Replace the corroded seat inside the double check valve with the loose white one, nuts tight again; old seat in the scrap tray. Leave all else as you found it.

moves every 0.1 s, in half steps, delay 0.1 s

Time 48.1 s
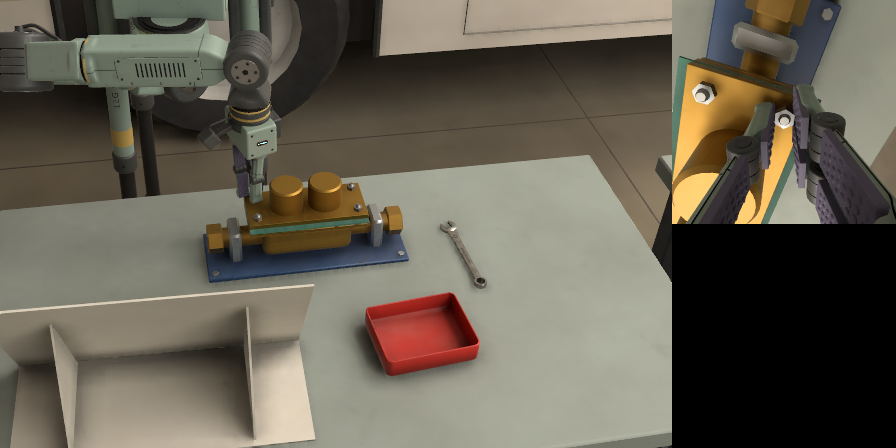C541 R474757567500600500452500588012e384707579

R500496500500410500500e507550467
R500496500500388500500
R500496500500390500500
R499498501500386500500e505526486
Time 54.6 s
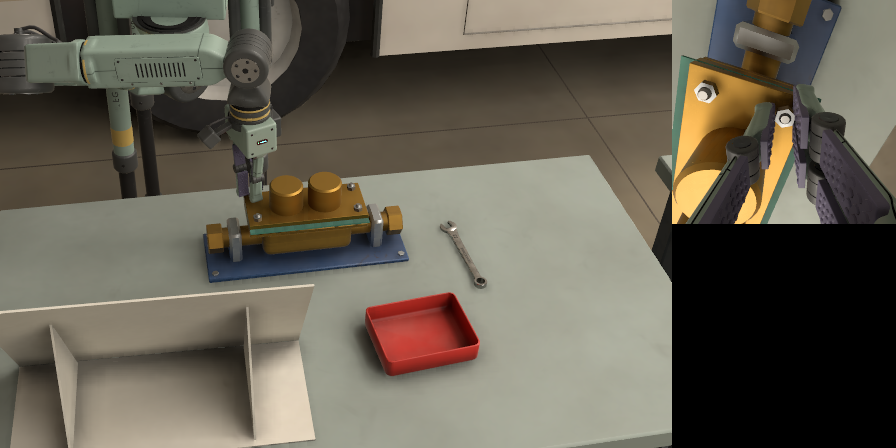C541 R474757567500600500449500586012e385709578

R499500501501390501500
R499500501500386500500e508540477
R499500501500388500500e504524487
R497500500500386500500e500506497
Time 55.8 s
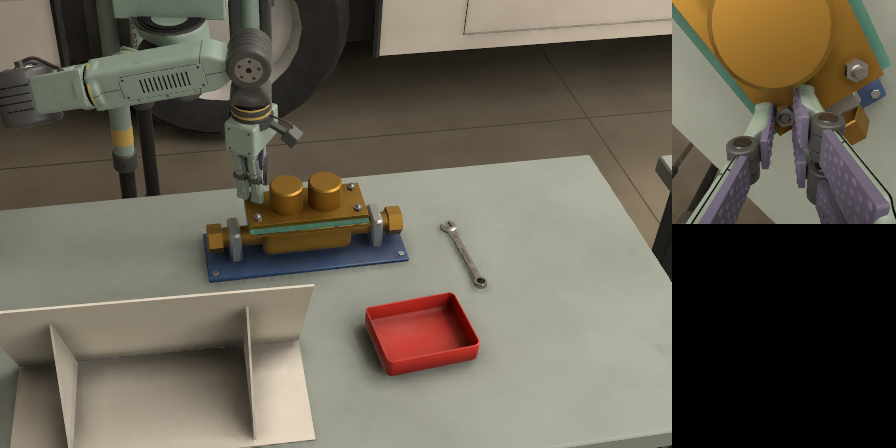C541 R474756568500600500478500402012e386718572

R497500497500388500500e497492506
R497500497500386500500e497496503
R497500497499386501500e499496501
R499500496499386499500e501502499
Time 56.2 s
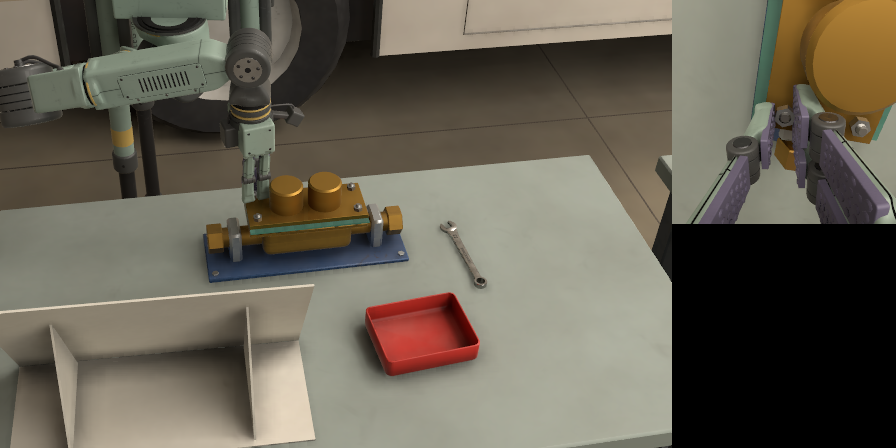C541 R474756568500600501555500417012e386718573

R499500496499388499500e499500501
R500500497499388499500e497492506
R500500497499386501500e499496501
R500500497500386500492e500500500
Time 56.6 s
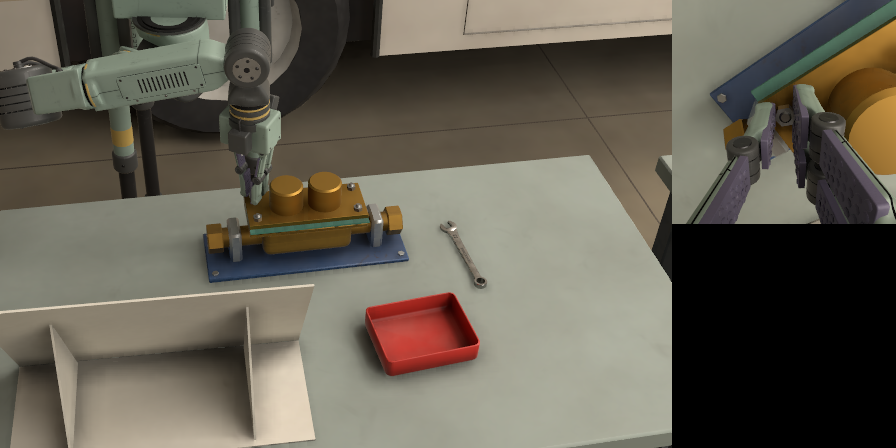C541 R473756568500600500598500482012e386718573

R500500497500388500500e500500500
R501500499499390499500e499504499
R500500500499392499500e499498501
R500500500500400500500e500506497
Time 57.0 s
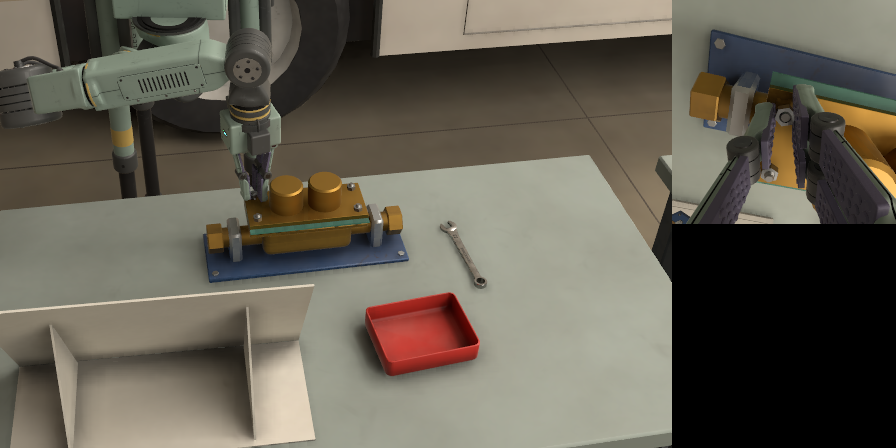C541 R473756567500600500582500558011e386718573

R500500500500434500500
R500500500500468500510
R500500500500490500506
hold
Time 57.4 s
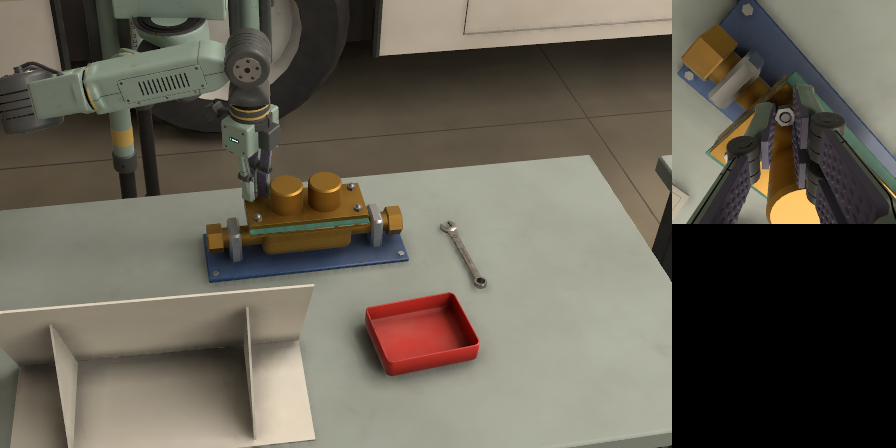C541 R473756567500600500552500586016e387720572

hold
R500500500500508500500
R500500500500544500500
R500500500500586500500
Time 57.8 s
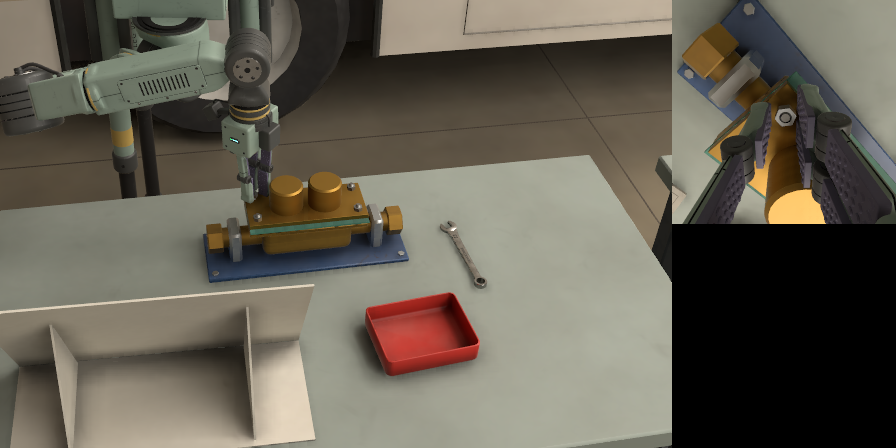C541 R473756567500600500556500583018e386719572

R500500500500608500500e489440534
R500498500500612500500
R499498499500614500500e496470518
R500500500500614500500e499504499
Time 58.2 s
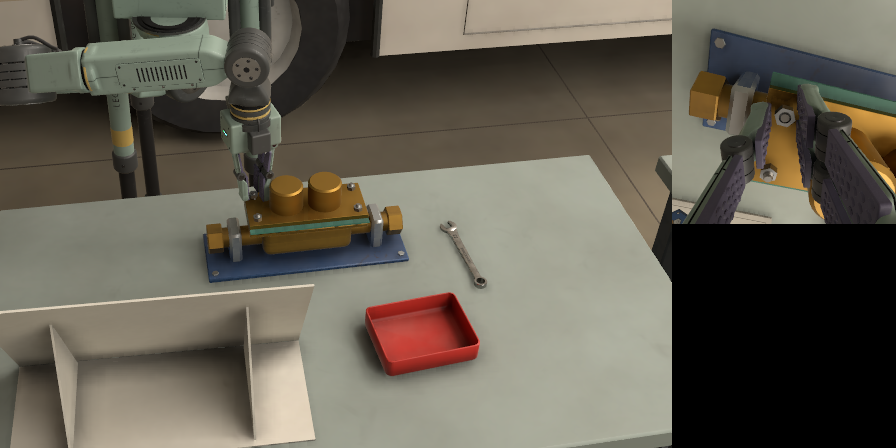C541 R473756567500600500597500523018e385708578

R500502500500614500500e500514492
R500500500500612500500e500498500
R500500500500610500500e499498501
R500500500500612500500e500506497
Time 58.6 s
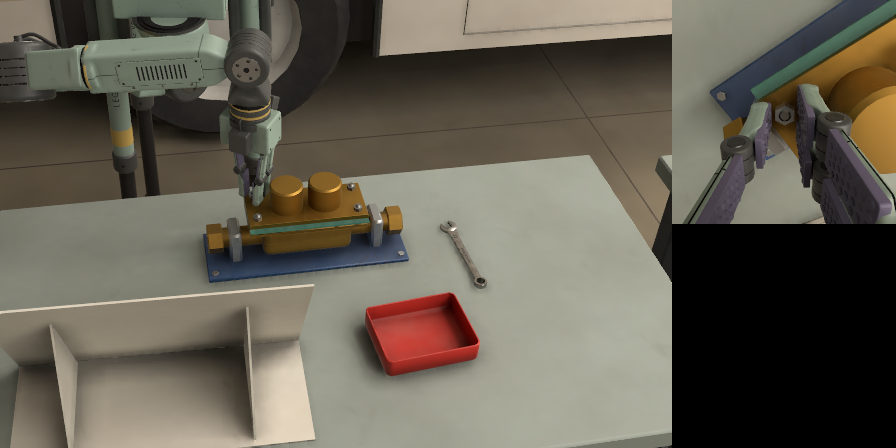C541 R473756567500600500584500446018e385709578

R500500500500614500500e501498501
R500500500500612500500e501496501
R500500500500612500500e500504497
R500500500500614500500e501498501
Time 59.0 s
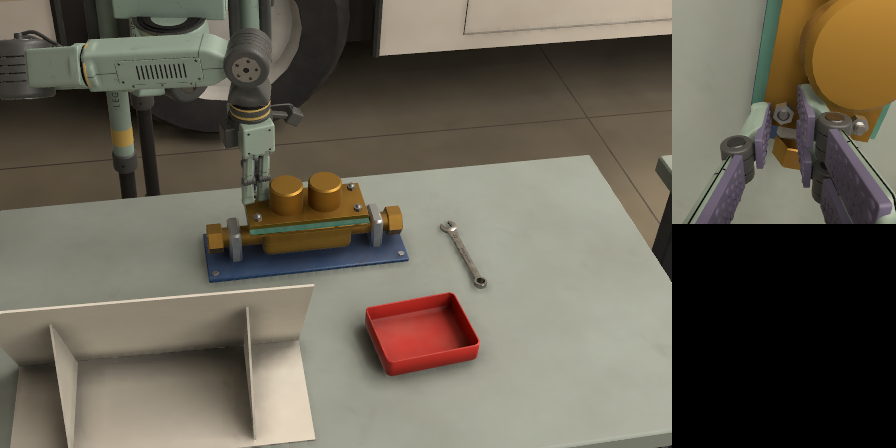C541 R473756568500600500519500402018e385710577

R500500500500614500500e501498501
R500500500499614501500e500504497
R500500500500612500500e501498501
R500500500500610500500e501498501
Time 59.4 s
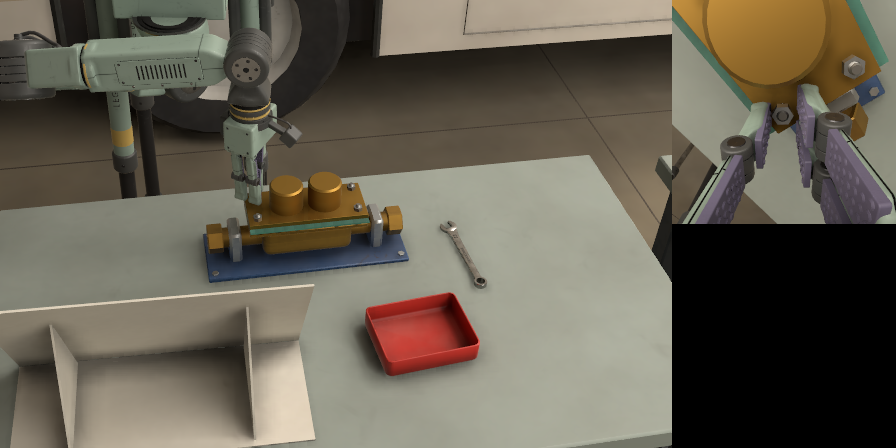C541 R473756567500600500442500418018e385709578

R500500500500614500500e500504497
R500500500500614500500e500498500
R500500500500612500500e501498501
R500500500500610500500e501504499
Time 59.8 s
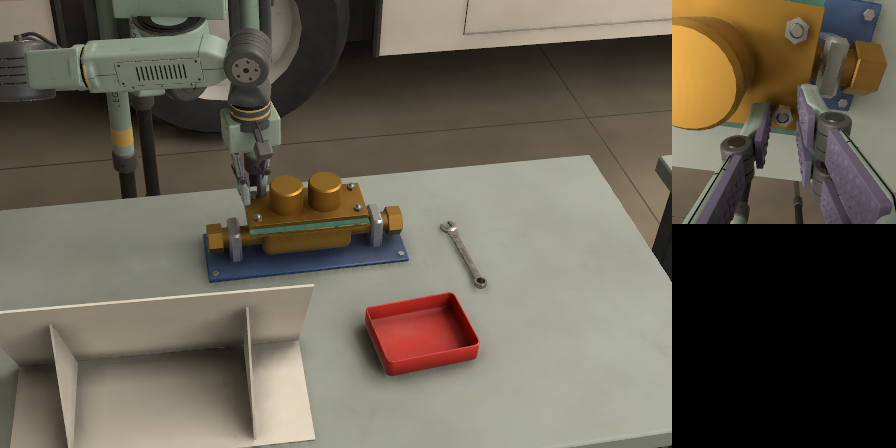C541 R473756567500600500401500486018e385709578

R500500500500610500500e500496503
R500500500500610500500e501496501
R500500500500614500500e500492506
R500500500500606500490e501498501
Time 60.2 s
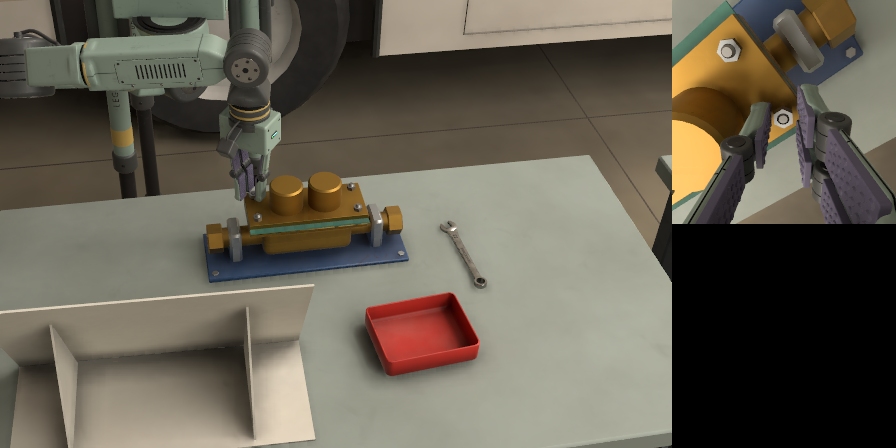C541 R473756568500600500420500560018e385709578

R500500500500572500500
R500500500
hold
R499500501501500501500
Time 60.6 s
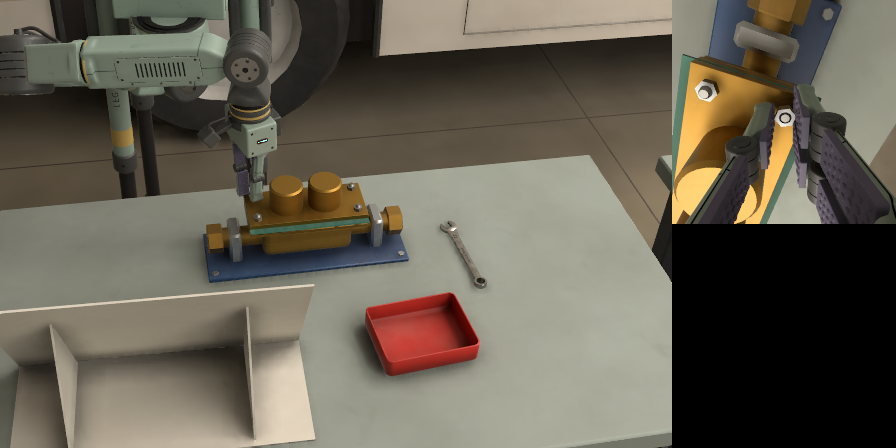C541 R474756567501600500451500587012e385708579

hold
hold
hold
hold
R499500501500456500500e503530483
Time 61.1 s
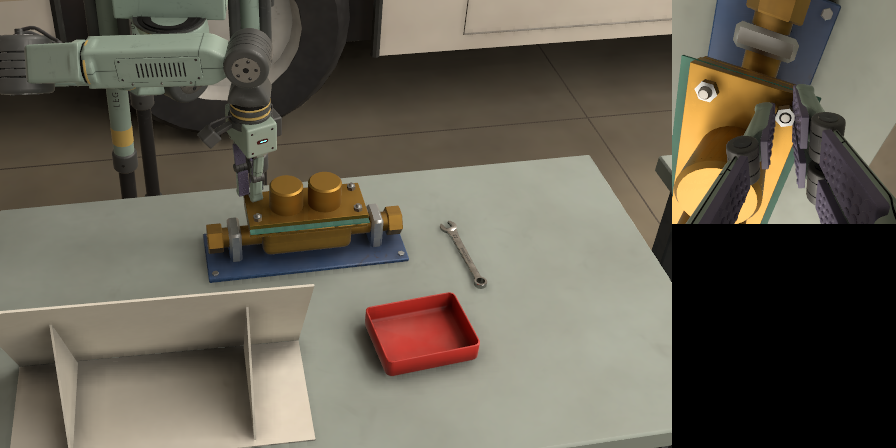C541 R474756567500600500452500588012e385708579

R499500501500412500500
R499500501500388500500
R497500500501388501500e505532480
R497500500501384501500e505518489
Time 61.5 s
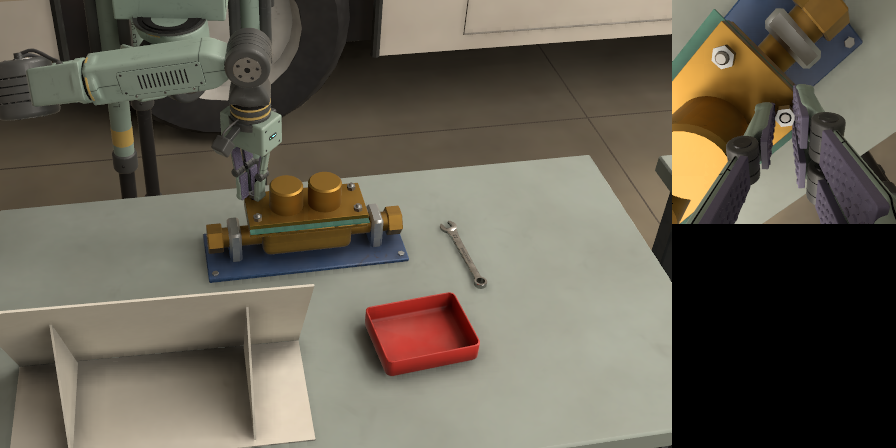C541 R474756567500600500407500537012e386717573

R497500500500388500500e501508496
R497500500500384500500e500500500
R497500500500386500500e503504497
R496500499499388501500e499498501
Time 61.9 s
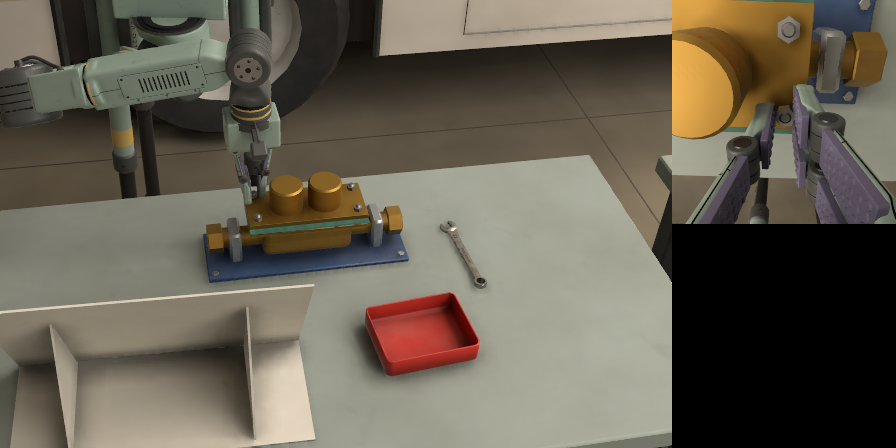C541 R474756568500600501409500459012e386718573

R496500499499388501500e501502499
R496500499499386501500e500500500
R497500497500386500500e497492506
R497500497500386500500e497496503
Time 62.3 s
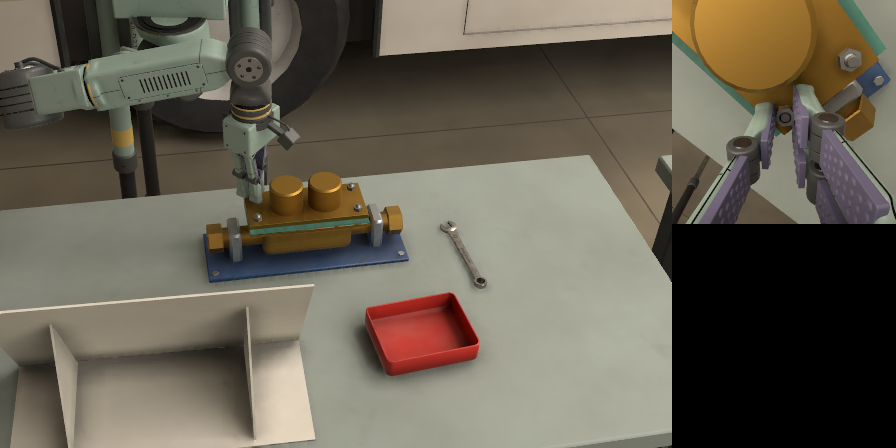C541 R474756568500600500466500406012e386718573

R497500497500388500500e500500500
R497500497499390501492e500498500
R499500496497386500500e501504499
R499500496499388499500e499500501
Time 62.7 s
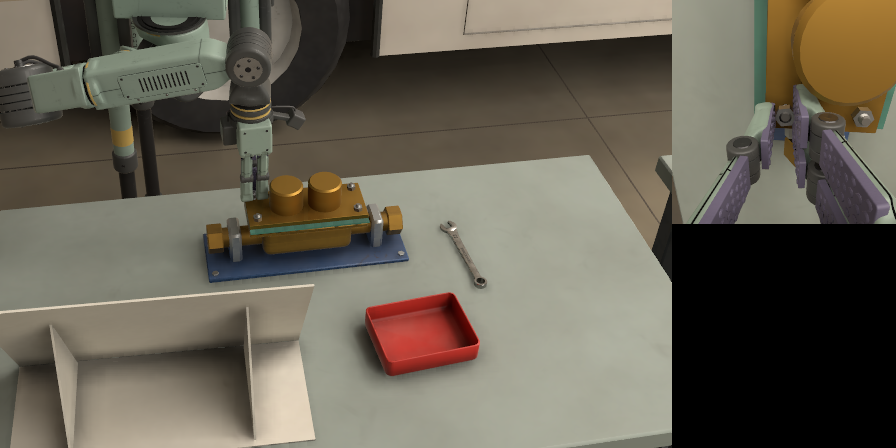C541 R474756568500600500542500409012e386718573

R499500496500386500500e497492506
R499500496500388500500e499498501
R500500497499388499500e499498501
R500500497499386499500e500506497
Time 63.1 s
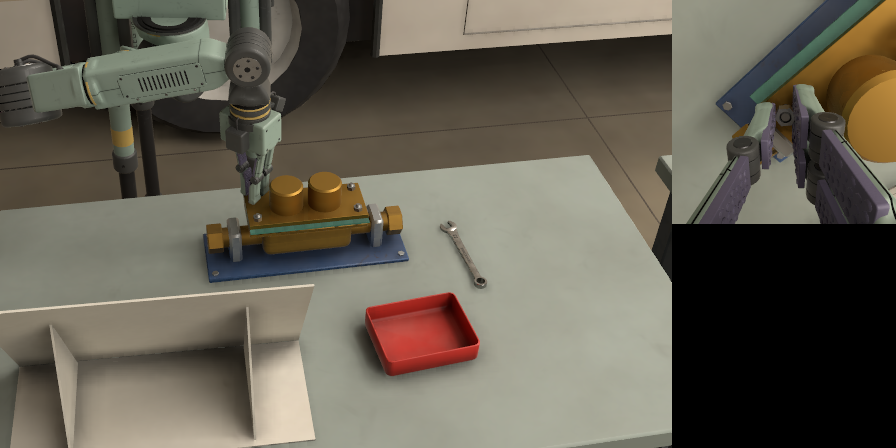C541 R473756568500600501595500468011e386718573

R500500497499388499500e501504499
R500500497500386500500e500500500
R500500497500390500500e499496501
R501500499499388499500e497496503
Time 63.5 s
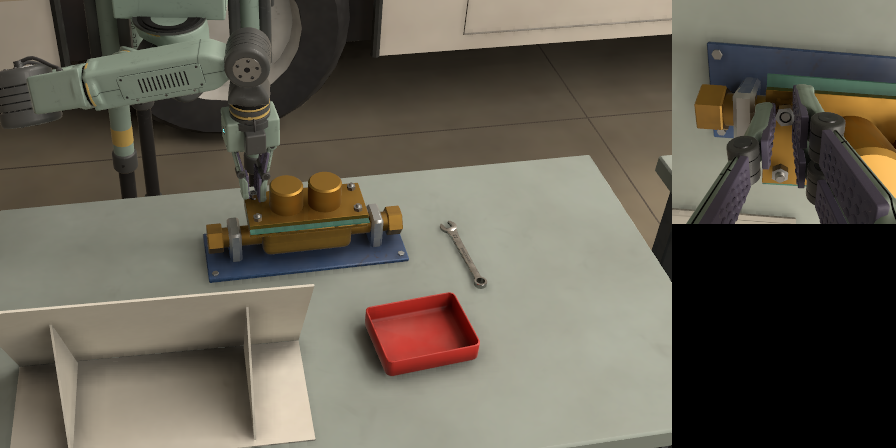C541 R473756568500600501589500545011e386718573

R500498500499396499500
R500492500500432500500
R500488500
R500484500
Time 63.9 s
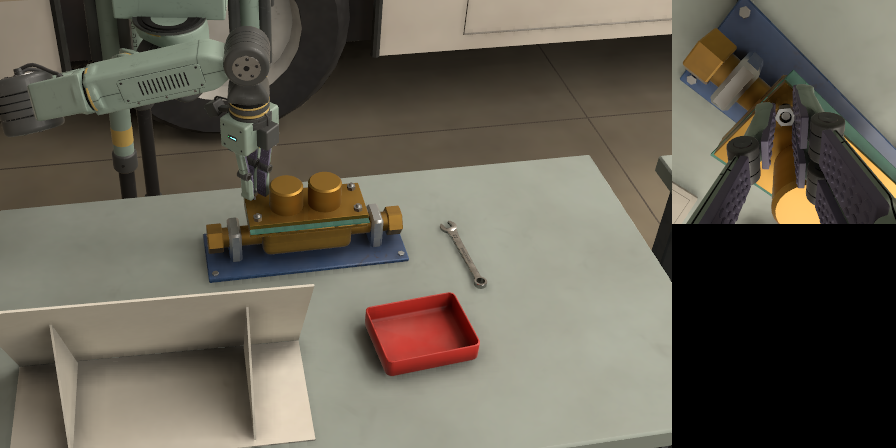C541 R473755567500600501556499583011e387720571

R500484500e500486506
R500490500500500500500
hold
hold
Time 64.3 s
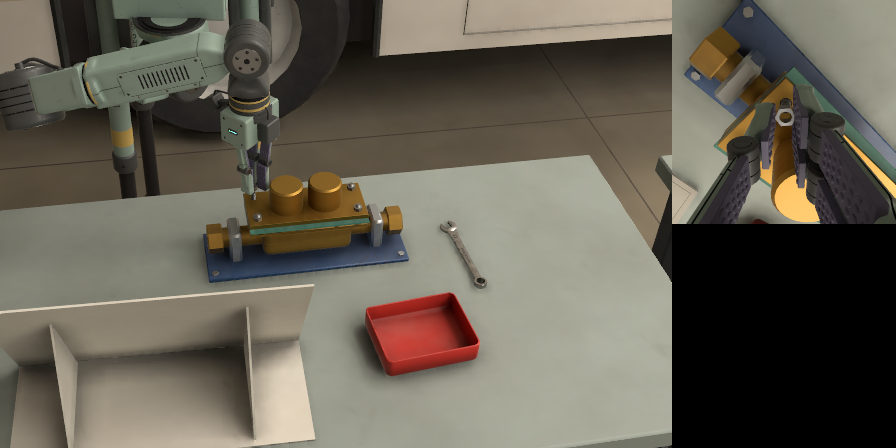C541 R473753567500600500557500582011e387718572

hold
hold
hold
R500502500
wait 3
R489480497500510500500
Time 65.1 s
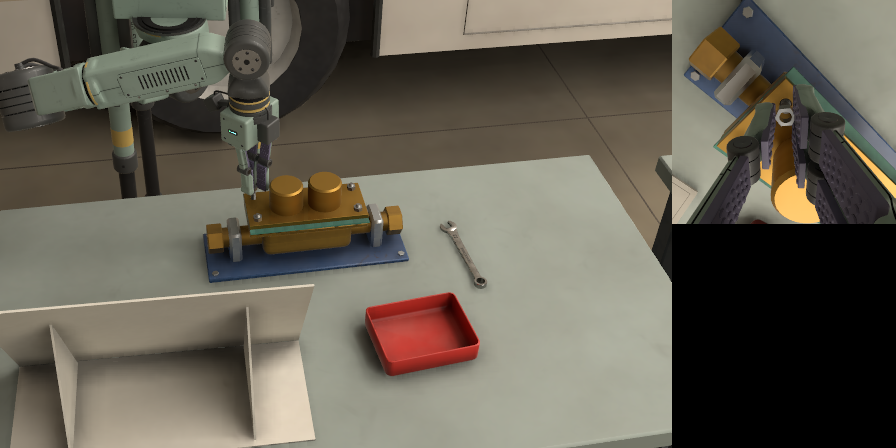C541 R473753567500600500557500582011e387718572

R474460495500524500500
R459450491500552500500
R447454488500576500500
R438460487500590500500e449450567
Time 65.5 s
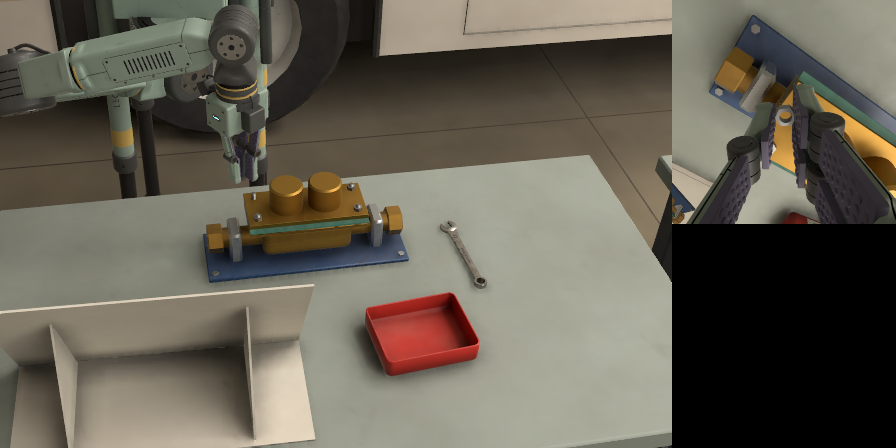C541 R466744566500600500581500559011e381712579

R436472488500592500500e450452571
R435492487501594501500e452462573
R435512487501594501500e454474570
R443536487501596501500e458492557
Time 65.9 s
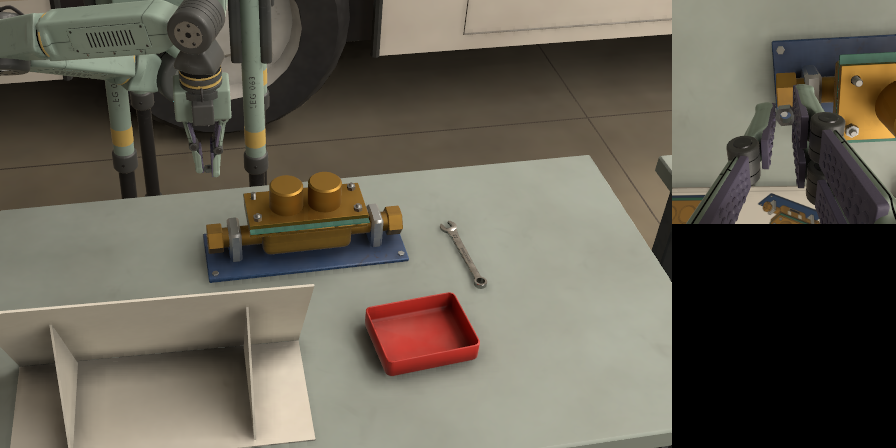C541 R452742563500600500600500497011e371704594

R456550491499594501500e464512535
R467562493499594501500e471522522
R477564495500592500500e476524513
R483568497500594500500e479536502
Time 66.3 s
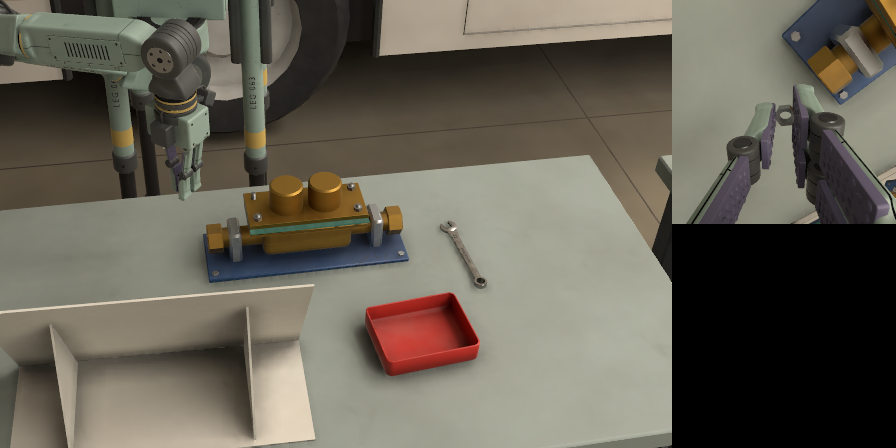C541 R445754561500600500576500435011e364708599

R489572497500592500500e482530502
R493582499500588500500e483540495
R494588500500580500500e486538495
R497584500500550500500e490534493
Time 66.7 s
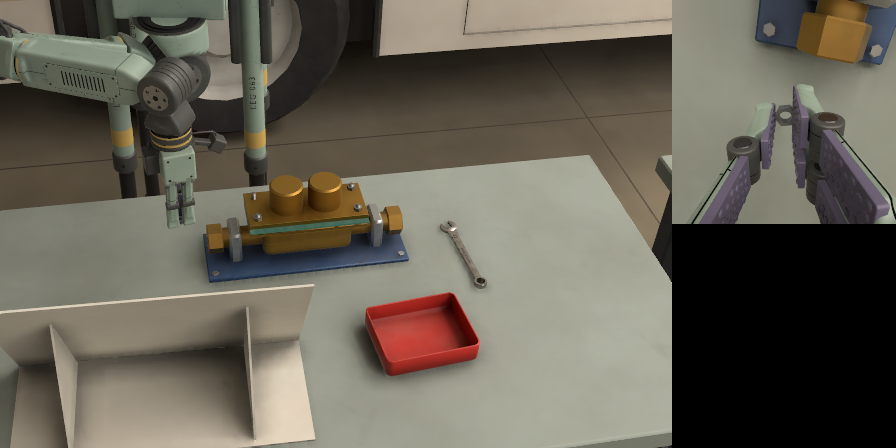C541 R443770561500600501523501403011e361716598

R500574500500522500500
R501554501
R500530500
R500512500
